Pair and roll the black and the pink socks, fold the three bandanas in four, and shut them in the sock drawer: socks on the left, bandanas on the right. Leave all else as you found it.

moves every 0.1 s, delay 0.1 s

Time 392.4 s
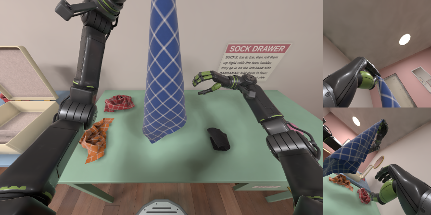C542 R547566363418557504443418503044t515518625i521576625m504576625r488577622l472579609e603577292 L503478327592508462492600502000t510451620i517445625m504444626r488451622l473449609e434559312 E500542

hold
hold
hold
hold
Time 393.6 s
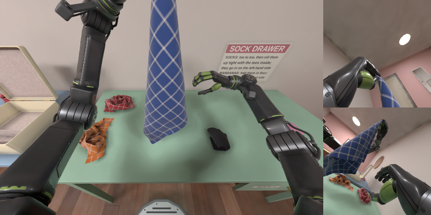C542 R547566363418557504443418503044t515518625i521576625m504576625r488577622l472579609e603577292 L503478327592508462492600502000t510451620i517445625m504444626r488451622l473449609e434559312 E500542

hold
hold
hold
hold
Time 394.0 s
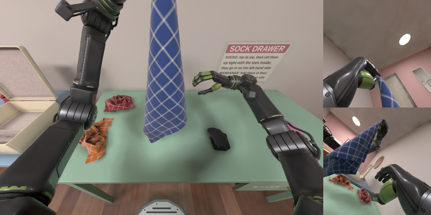C542 R547566363418557504443418503044t515518625i521576625m504576625r488577622l472579609e603577292 L503478327592508462492600502000t510451620i517445625m504444626r488451622l473449609e434559312 E500542

hold
hold
hold
hold
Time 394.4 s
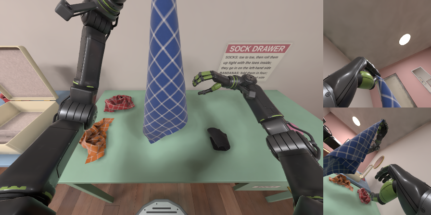C542 R547566363418557504443418503044t515518625i521576625m504576625r488577622l472579609e603577292 L503478327592508462492600502000t510451620i517445625m504444626r488451622l473449609e434559312 E500542

hold
hold
hold
hold
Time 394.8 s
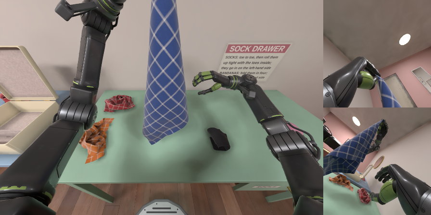C542 R547566363418557504443418503044t515518625i521576625m504576625r488577622l472579609e603577292 L503478327592508462492600502000t510451620i517445625m504444626r488451622l473449609e434559312 E500542

hold
hold
hold
hold
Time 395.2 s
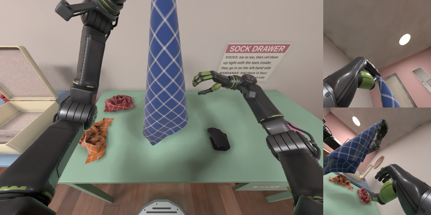C542 R547566363418557504443418503044t515518625i521576625m504576625r488577622l472579609e603577292 L503478327592508462492600502000t510451620i517445625m504444626r488451622l473449609e434559312 E500542

hold
hold
hold
hold
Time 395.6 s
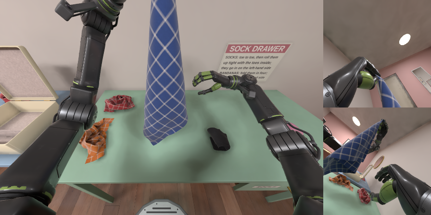C542 R547566363418557504443418503044t515518625i521576625m504576625r488577622l472579609e603577292 L503478327592508462492600502000t510451620i517445625m504444626r488451622l473449609e434559312 E500542

hold
R497498498498499498500 L500500497500501500500
R496496497496498496500t500499500 L502501496500502500500
R494494496494497494500 L504503494500503499500
R492494495491496491500 L506505493500504498500
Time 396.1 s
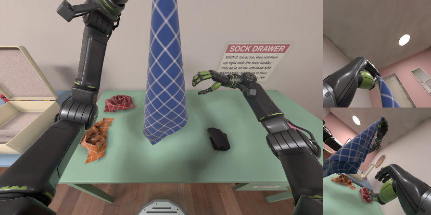C542 R546565362420560499440420505044t515517625i521576625m504576625r488577622l472579609e603575293 L504479326591508460492600503000t510451620i517445625m504444626r488451622l473449609e435560312 E500542

R491493494490496490500 L507505493500504498500
R491493494490496490500i500501500m500501500r500501500l500501500 L507505492499505498500
R492493493490496490500 L507505492499505499500
R492493494490496490500t500499500 L507505493500505499500
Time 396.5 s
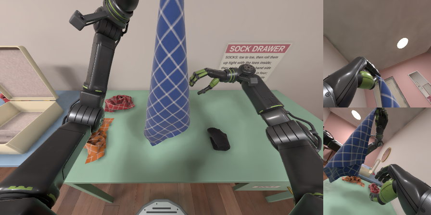C542 R543563360430570485429431512045t515517625i521577625m504577625r488578622l472580609e601569296 L507482324589505454495600502000t510451620i517445625m504444626r488451622l473449609e439563312 E500542

R491493494490496490500 L507505493500504498500
R490494494490496489500 L508506493499504498500
R491494493490496490500e491482508 L507506493499505499500
R490493492490497490500 L507505493500505499500
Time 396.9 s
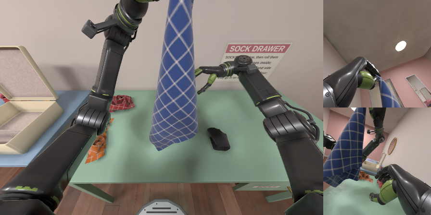C542 R541561357443576469418445517046t515516625i521577625m504577625r488578622l472580609e598563300 L511484321586503449497600501000t510451620i517445625m504444626r488451622l473449609e444566312 E500542

R490492491489499490500 L506504493500504499500
R490493490489499491500 L506504493499504499500
R489493490489499491500 L506504493499504499500
R489493490489499490500 L506504494499504499500
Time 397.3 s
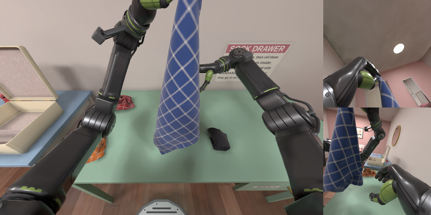C542 R537559353454577455411461523046t515516625i521577625m504577625r488578622l472580609e595557303 L514487318582501443499600500000t510451620i517445625m504444626r488451622l473449609e448568311 E500542

R489492490489500490500 L506504494500504499500e504502499
R489493490488500491500 L506504494500504499500e503502499
R489493489488499491500 L506504493499504499500e504503499
R490493489489499491500 L506504493499504499500e504503499
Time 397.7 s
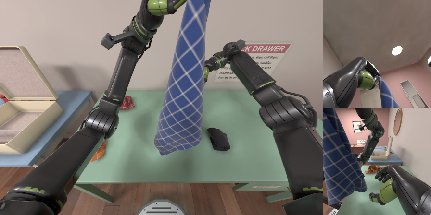C542 R533556349466573441406479528046t515516625i521577625m504577625r488578622l472580609e592553305 L517489316579499438500600500000t510451620i517445625m504444626r488451622l473449609e450570311 E500542

R490493490489500491500 L506504494500504499500e503501499
R490494490489500491500 L506504494500504499500e503501499
R492495492492499493500 L505503495499503499500e501500500
R494497494495499495500 L502502496
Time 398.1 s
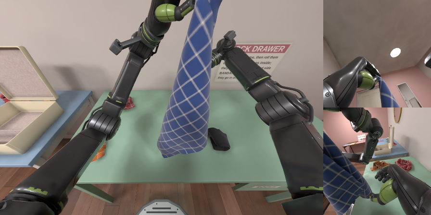C542 R530554344475566429405496529046t515516625i521577625m504577625r488578622l472580609e588549307 L521491314575498434502600498000t510451620i517445625m504444626r488451622l473449609e452571311 E500542

L500500497
R498498498499500499500
hold
hold
